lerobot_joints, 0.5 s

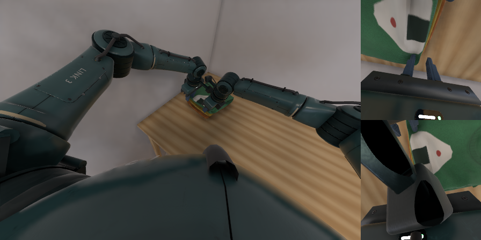R joints 75 19 -89 82 67 -66 10, 547 -12 826, 27 21 -94, 81 -57 11, 28. L joints 93 8 -121 59 94 -63 -72, 609 92 823, 21 12 -97, -82 57 -11, 28. Torso joints 360. Base. Head 14 53. Camera 101 18 1280, 59 15 -79, 25 -97 0
{"right_j1.pos": 74.7, "right_j2.pos": 19.5, "right_j3.pos": -88.8, "right_j4.pos": 82.2, "right_j5.pos": 66.8, "right_j6.pos": -65.9, "right_j7.pos": 9.6, "right_grip.pos": 25, "left_j1.pos": 92.8, "left_j2.pos": 7.8, "left_j3.pos": -120.6, "left_j4.pos": 58.8, "left_j5.pos": 94.0, "left_j6.pos": -63.4, "left_j7.pos": -71.6, "left_grip.pos": 26, "t1.pos": 360.2, "forward.pos": 0.0, "left.pos": 0.0, "turn_left.pos": 0.0, "pan.pos": 14.2, "tilt.pos": 52.6}

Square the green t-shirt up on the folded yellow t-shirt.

{"right_j1.pos": 74.1, "right_j2.pos": 19.6, "right_j3.pos": -88.1, "right_j4.pos": 82.7, "right_j5.pos": 68.3, "right_j6.pos": -66.1, "right_j7.pos": 9.8, "right_grip.pos": 40, "left_j1.pos": 93.0, "left_j2.pos": 8.5, "left_j3.pos": -120.6, "left_j4.pos": 59.9, "left_j5.pos": 94.5, "left_j6.pos": -65.1, "left_j7.pos": -72.0, "left_grip.pos": 40, "t1.pos": 360.2, "forward.pos": 0.0, "left.pos": 0.0, "turn_left.pos": 0.0, "pan.pos": 14.2, "tilt.pos": 52.6}
